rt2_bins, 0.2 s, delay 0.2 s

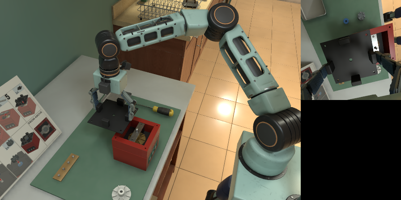R 559 8 201, -1 1 -100, -100 0 1, 131. Base. Camera 223 575 855, 24 -70 -67, -93 -36 5

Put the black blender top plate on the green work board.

0 149 128 88 128 128 128 31 128 128 128
